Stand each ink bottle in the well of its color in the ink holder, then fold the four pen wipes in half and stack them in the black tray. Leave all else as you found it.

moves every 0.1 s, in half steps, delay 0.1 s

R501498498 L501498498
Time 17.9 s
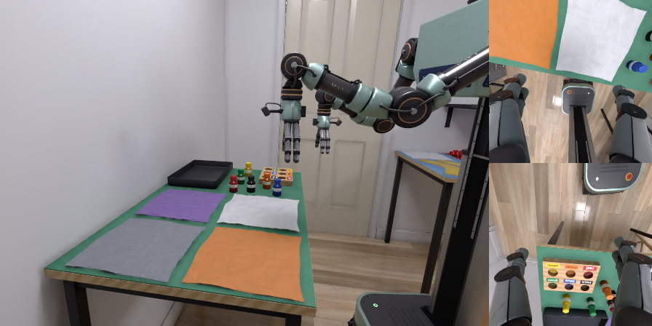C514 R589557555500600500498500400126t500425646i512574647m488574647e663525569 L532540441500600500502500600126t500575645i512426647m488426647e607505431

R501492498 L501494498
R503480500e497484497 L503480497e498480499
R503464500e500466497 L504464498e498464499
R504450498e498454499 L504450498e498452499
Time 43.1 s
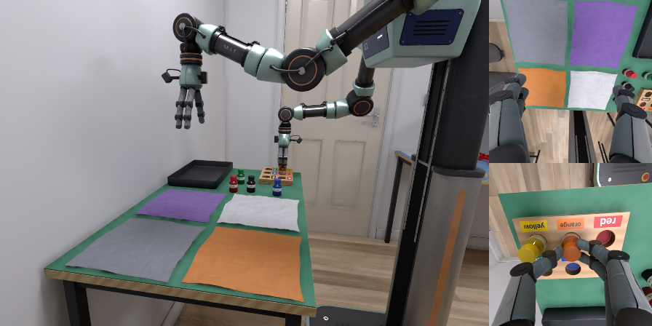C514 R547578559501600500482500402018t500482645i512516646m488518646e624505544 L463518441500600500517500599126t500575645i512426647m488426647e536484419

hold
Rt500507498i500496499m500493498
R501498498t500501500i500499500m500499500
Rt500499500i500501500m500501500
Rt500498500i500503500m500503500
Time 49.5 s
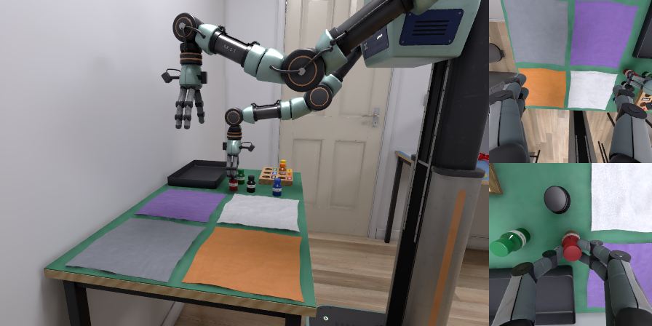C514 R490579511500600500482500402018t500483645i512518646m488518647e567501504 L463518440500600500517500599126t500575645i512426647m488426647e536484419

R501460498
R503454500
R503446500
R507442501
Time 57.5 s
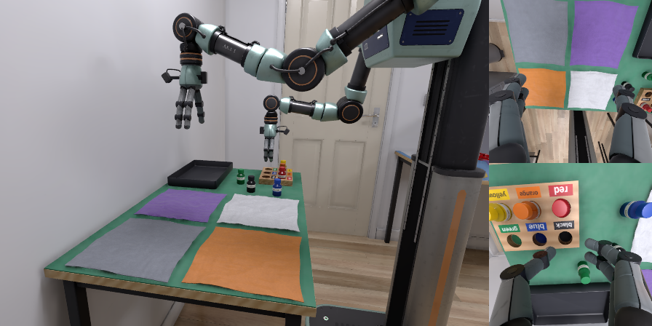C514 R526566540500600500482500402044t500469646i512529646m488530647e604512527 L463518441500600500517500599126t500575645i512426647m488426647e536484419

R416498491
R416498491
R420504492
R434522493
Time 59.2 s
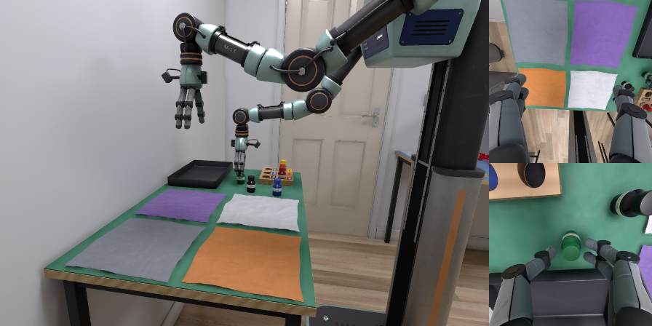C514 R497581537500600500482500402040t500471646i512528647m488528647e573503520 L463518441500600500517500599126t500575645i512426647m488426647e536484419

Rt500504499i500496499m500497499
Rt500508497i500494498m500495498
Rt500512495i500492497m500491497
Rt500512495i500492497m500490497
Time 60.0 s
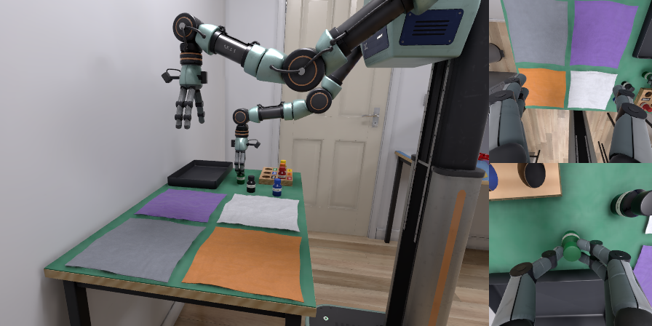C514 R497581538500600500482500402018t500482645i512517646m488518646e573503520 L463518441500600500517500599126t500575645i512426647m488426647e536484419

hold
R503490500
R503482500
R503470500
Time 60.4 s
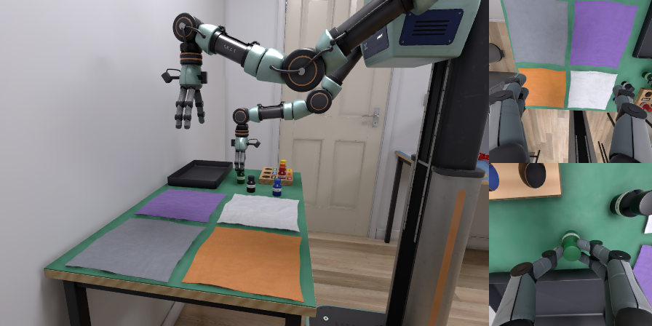C514 R497580538500600500482500402018t500482645i512517646m488518647e573503520 L463518441500600500517500599126t500575645i512426647m488426647e536484419

R501460498
R506450502
R512444508
R524454524
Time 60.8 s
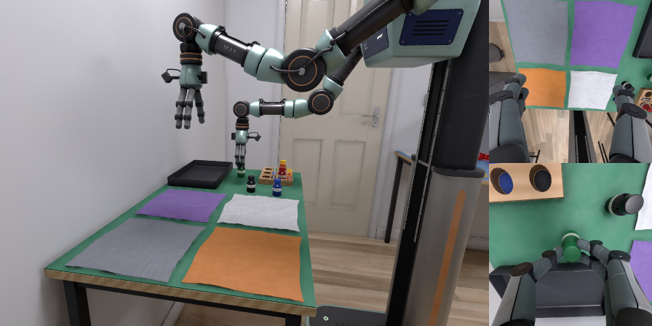C514 R498571538500600500482500402018t500482645i512517646m488518647e575504520 L463518440500600500517500599126t500575645i512426647m488426647e536484419

R535468539
R545482552
R549492553
R549498553
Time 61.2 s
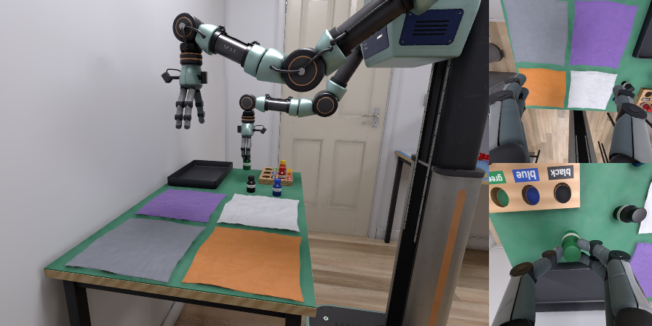C514 R505566547500600500482500402018t500482645i512517646m488518647e581506526 L463518441500600500517500599126t500575645i512426647m488426647e536484419

R549498553
R549498553
R549496553
R549496553
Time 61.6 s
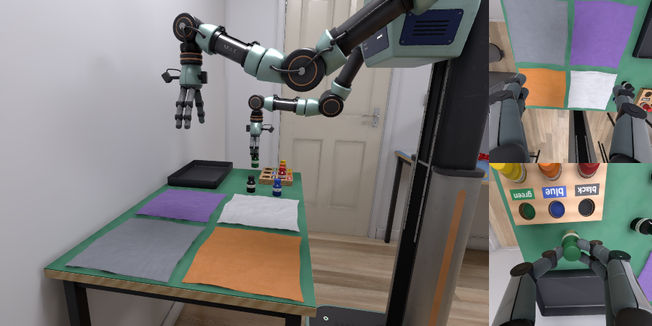C514 R514566558500600500482500402018t500482645i512517646m488518647e591506536 L463518441500600500517500599126t500575645i512426647m488426647e536484419

R549498553
R549498553
R548498552
R543502548
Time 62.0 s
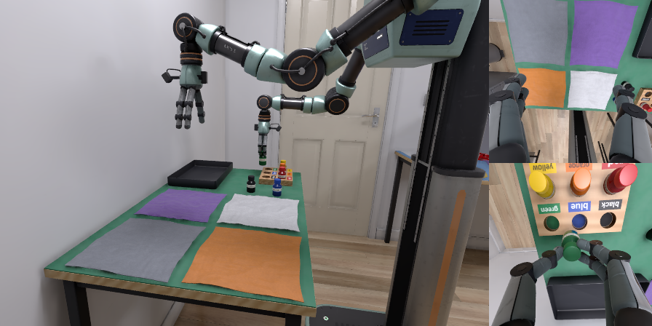C514 R523566568500600500482500402018t500482645i512517646m488518647e600503546 L463518441500600500517500599126t500575645i512426647m488426647e536484419

R538510541
R529518528
R520524517
R510522506
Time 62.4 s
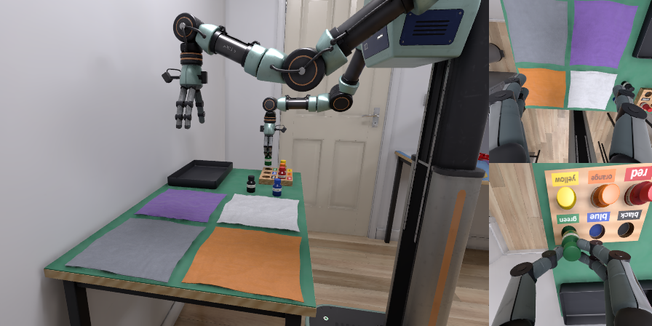C514 R531569578500600500482500402018t500482645i512517646m488518647e606500552 L463518441500600500517500599126t500575645i512426647m488426647e536484419

R504518501
R503508500
hold
hold
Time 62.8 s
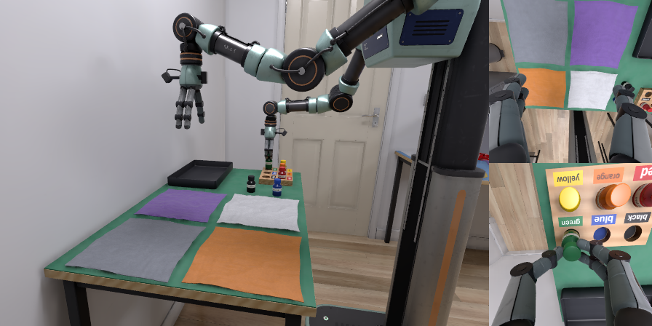C514 R532573578500600500482500402018t500482645i512517646m488518647e606501552 L463518441500600500517500599126t500575645i512426647m488426647e536484419

hold
R501498496
R501500496
R501504496
R500504497
R501506498
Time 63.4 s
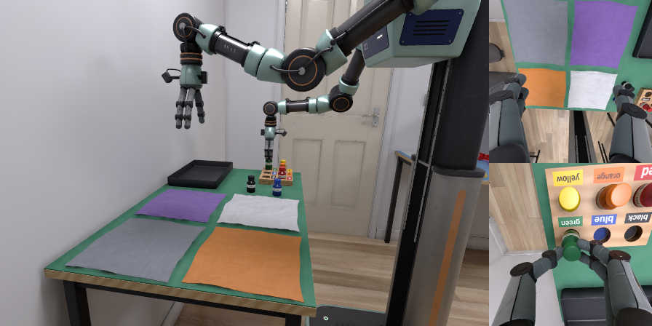C514 R532574578500600500482500402018t500482645i512517646m488518647e606501551 L463518441500600500517500599126t500575645i512426647m488426647e536484419

R501508498500498500500
R503510497
R503508497
R501506498
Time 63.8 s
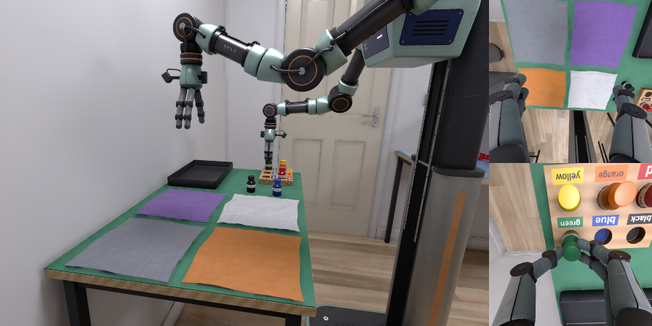C514 R532576578500600500483500401018t500482645i512517646m488518647e605501550 L463518441500600500517500599126t500575645i512426647m488426647e536484419

R501506498
R501504498
R501502498
R501500498
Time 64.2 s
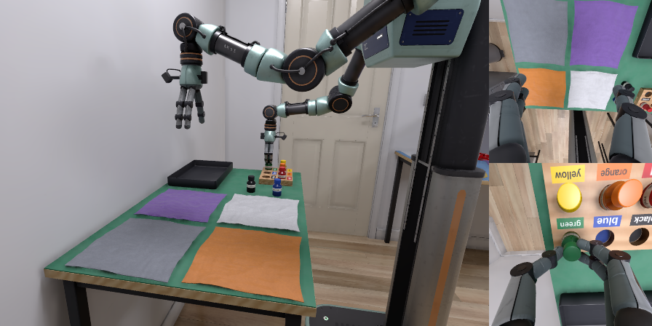C514 R532578578500600500483500401018t500482645i512517646m488518647e604502550 L463518441500600500517500599126t500575645i512426647m488426647e536484419

R503500497
R503500497
R503500497
R500500497
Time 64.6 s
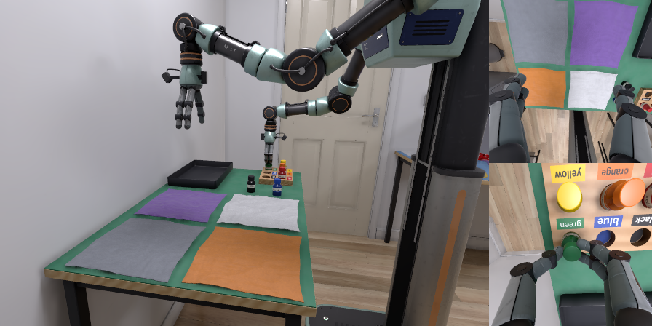C514 R532579578500600500483500401018t500482645i512517646m488518647e604502549 L463518441500600500517500599126t500575645i512426647m488426647e536484419

R500502497
R501496498
hold
R501498498
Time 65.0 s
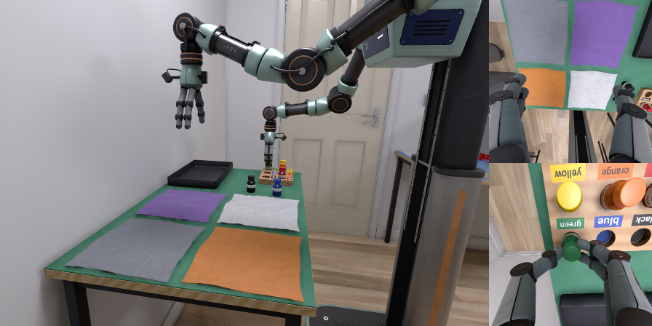C514 R532579578500600500483500401018t500482645i512517646m488518647e604502549 L463518441500600500517500599126t500575645i512426647m488426647e536484419

hold
hold
Ri500492498m500489496
Rt500510496i500493498m500491496
Rt500504498i500497499m500496498
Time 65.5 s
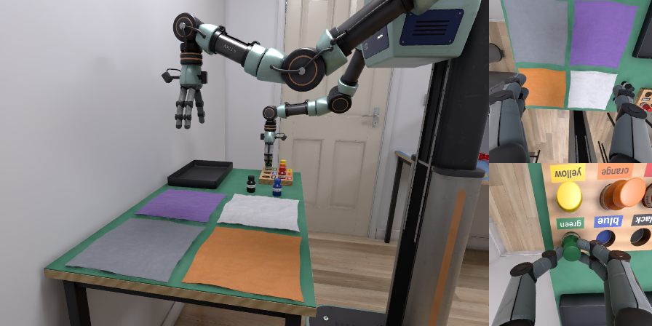C514 R532579578500600500483500401018t500482645i512517646m488517647e604502549 L463518441500600500517500599126t500575645i512426647m488426647e536484419

Rt500499500i500501500m500501500
Rt500498500i500502500m500502500
Rt500497500i500503500m500503500
Rt500496500i500504500m500504500
Rt500490500i500510500m500510500
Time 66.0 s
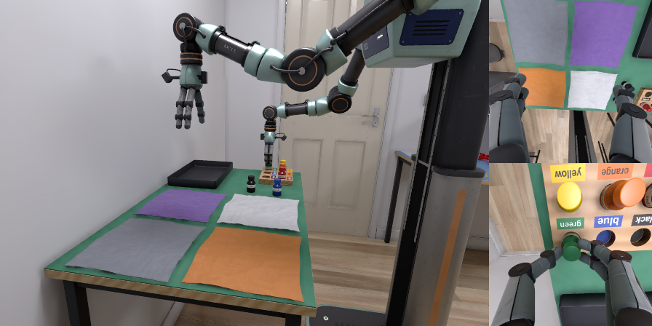C514 R532579578500600500483500401023t500480645i512519646m488520646e604502549 L463518441500600500517500599126t500575645i512426647m488426647e536484419

Rt500491500
Ri500507500
hold
hold
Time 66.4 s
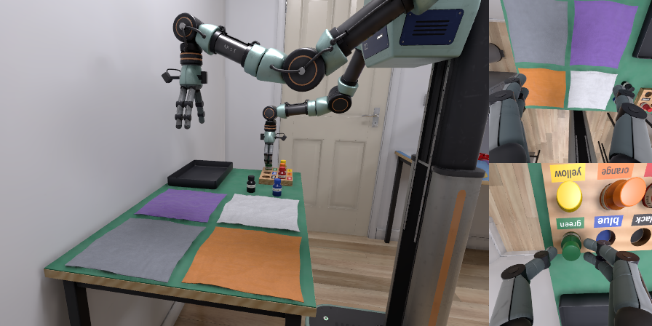C514 R532579578500600500483500401041t500470645i512528646m488528646e604502549 L463518441500600500517500599126t500575645i512426647m488426647e536484419

hold
R503490497
R503480497
R501468498
R501460498
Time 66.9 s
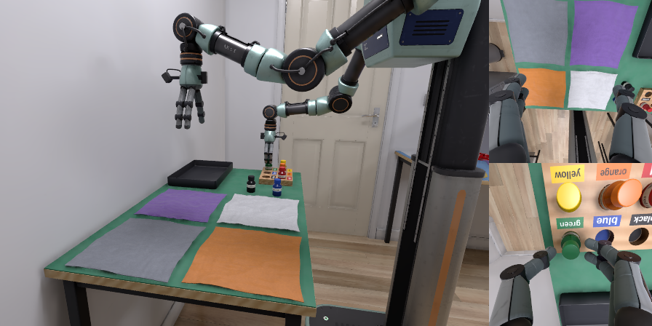C514 R532577578500600500483500401043t500470645i512529646m488529646e605502550 L463518441500600500517500599126t500575645i512426647m488426647e536484419

R499452492
R496450478
R487458457
R480474438
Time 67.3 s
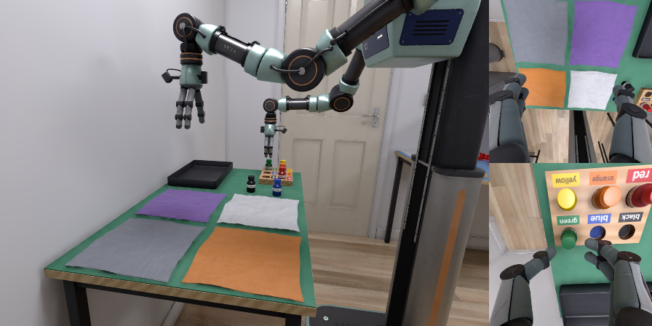C514 R531568576500600500483500401043t500469645i512529646m488529646e607500552 L463518441500600500517500599126t500575645i512426647m488426647e536484419

R473488424
R471494420500502500500
R471496420
R473498421
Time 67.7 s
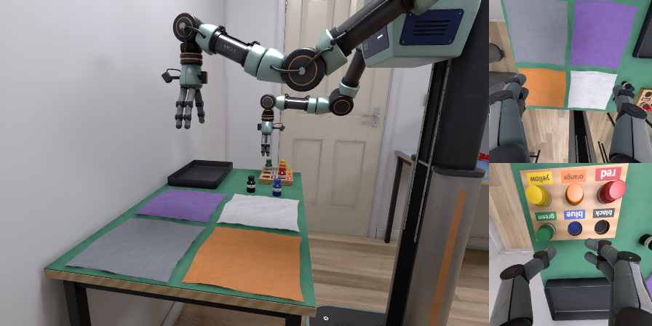C514 R526565562500600500483500402043t500469645i512529646m488529646e604505544 L463518441500600500517500599126t500575645i512426647m488426647e536484419

R473498418
R473498418
R473498421
R471498420
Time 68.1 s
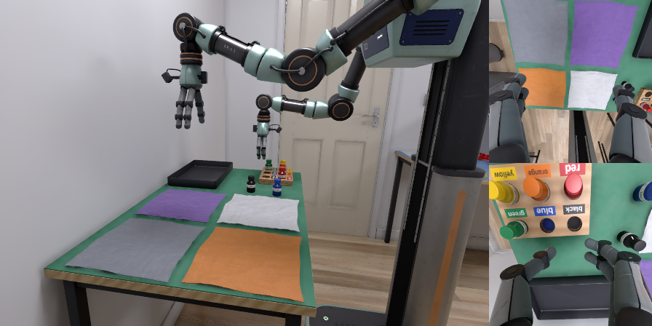C514 R520565546500600500482500402043t500469645i512529646m488529646e598510530 L463518441500600500517500599126t500575645i512426647m488426647e536484419

R473496421
R473496421
R473498421
R473500421
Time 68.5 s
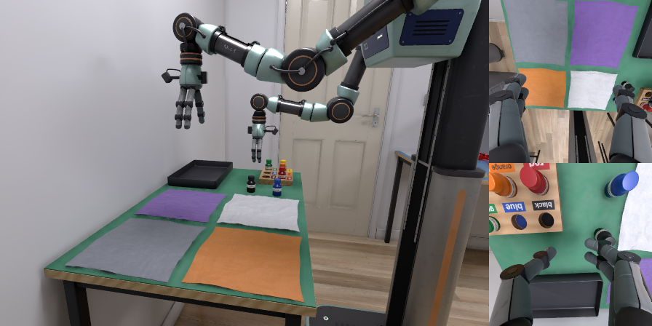C514 R514565530500600500482500402043t500469645i512529646m488529646e592512515 L463518440500600500517500599126t500575645i512426647m488426647e536484419

R475510425
R478524436
R487540457
R494548479
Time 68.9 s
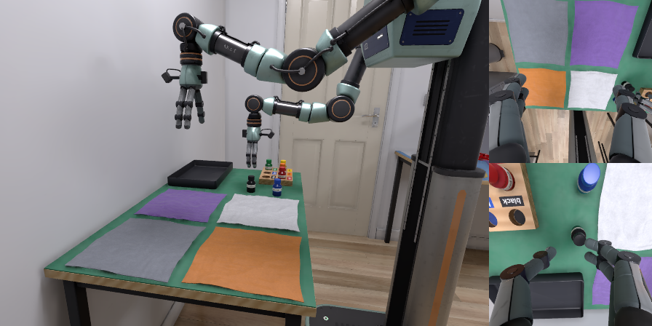C514 R509567515500600500482500402043t500469645i512529646m488529646e588511502 L463518440500600500517500599126t500575645i512426647m488426647e536484419

R500546494
R501540498
R503532500
R503520500
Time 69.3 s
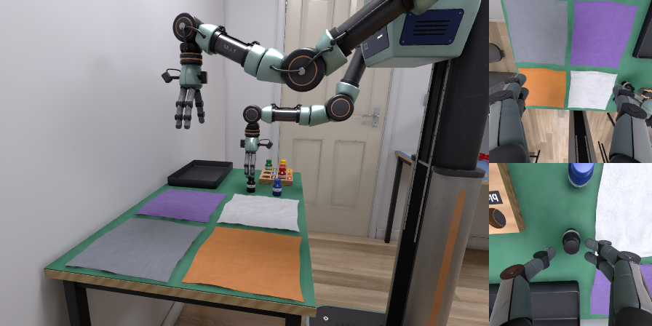C514 R508577512500600500482500402043t500469645i512529647m488529646e586510501 L463518440500600500517500599126t500575645i512426647m488426647e536484419

R503510500
R503502500
hold
hold
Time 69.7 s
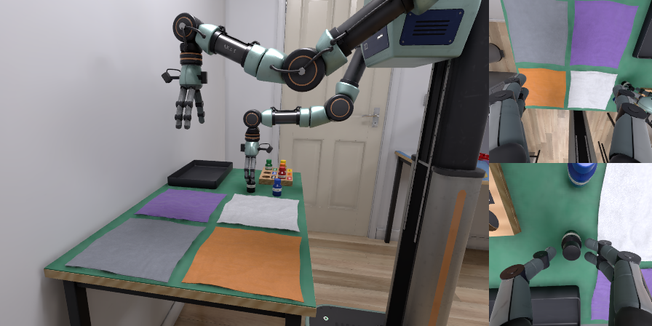C514 R508580512500600500482500402043t500469645i512529647m488529646e586510502 L463518440500600500517500599126t500575645i512426647m488426647e536484419

hold
Rt500504500i500496500m500496500
Rt500512500i500488500m500488500
Rt500512500
Rt500511500i500489500m500489500
Rt500504499i500497499m500497499
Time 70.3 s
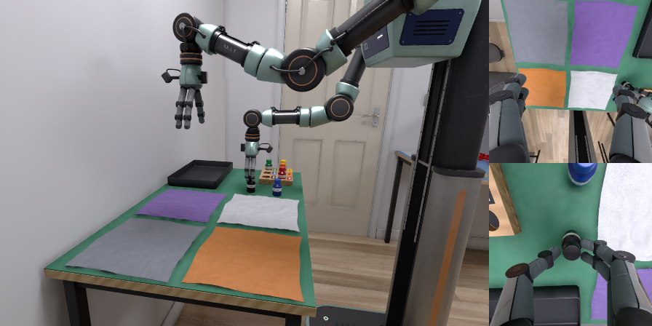C514 R508580512500600500482500402026t500479645i512521647m488521647e586510502 L463518440500600500517500599126t500575645i512426647m488426647e536484419

Rt500507497i500494498m500495498
Rt500512495i500491497m500492497
Ri500491497
Ri500490497m500491497
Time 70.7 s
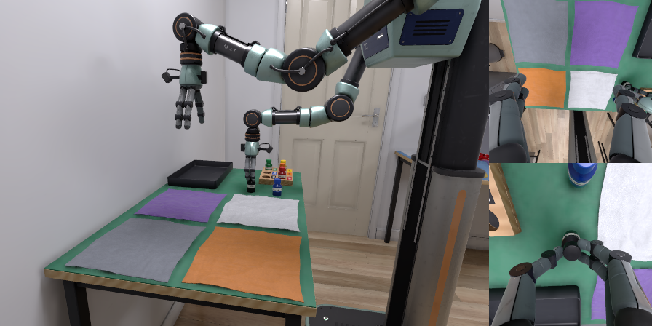C514 R508580512500600500482500402019t500482645i512518646m488518646e586510502 L463518440500600500517500599126t500575645i512426647m488426647e536484419

Rt500511496m500491497
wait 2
R501488498
R501478498
R503464500
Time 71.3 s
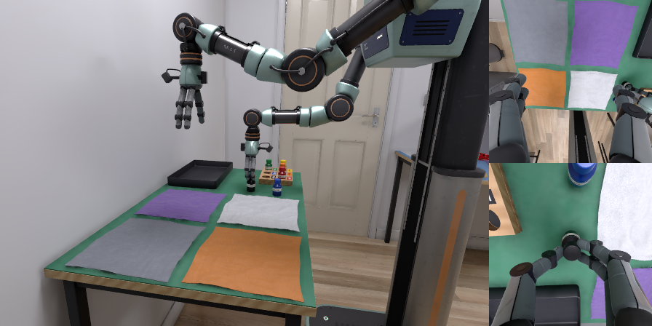C514 R508579512500600500482500402018t500483645i512518646m488517646e586510502 L463518440500600500517500599126t500575645i512426647m488426647e536484419

R503452503
R509442511
R516444524
R526460543
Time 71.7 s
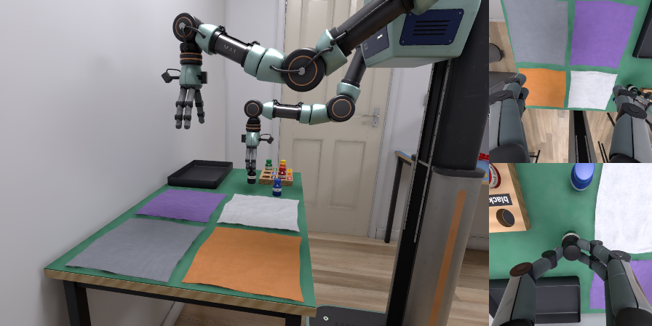C514 R509570514500600500482500402018t500483645i512518646m488517646e587511501 L463518440500600500517500599126t500575645i512426647m488426647e536484419

R534480556
R540494564
R539496565
R537498564
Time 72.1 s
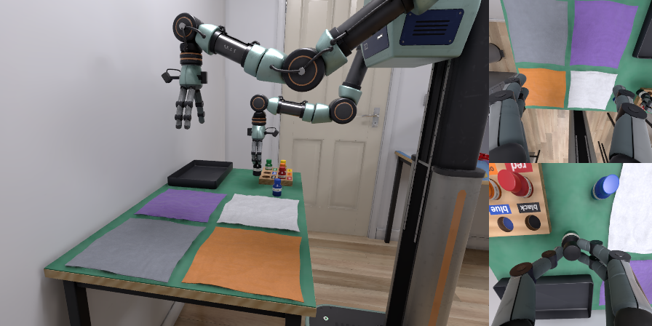C514 R515566525500600500482500402018t500483645i512518646m488517646e593512510 L463518440500600500517500599126t500575645i512426647m488426647e536484419

R536498563
R539502562
R536506560
R529516546
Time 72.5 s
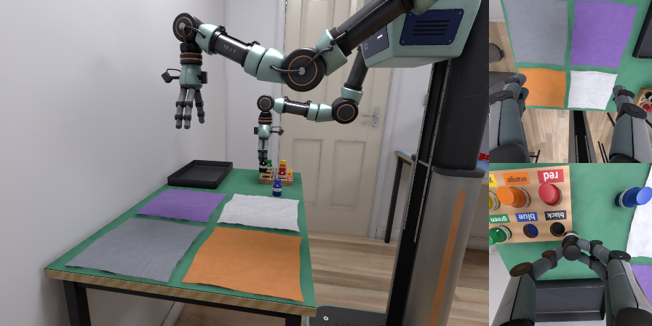C514 R523566539500600500482500402018t500483645i512518646m488517646e600512523 L463518440500600500517500599126t500575645i512426647m488426647e536484419

R521526531
R513528516
R506520505
R503510500500500500500
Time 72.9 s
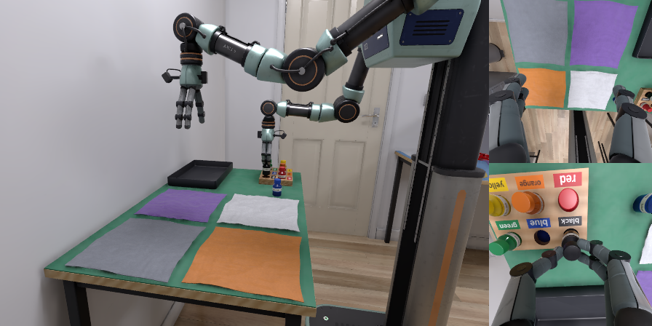C514 R526572545500600500482500402018t500483645i512518646m488517646e604511529 L463518441500600500517500599126t500575645i512426647m488426647e536484419

hold
hold
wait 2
R500500497
R500502497
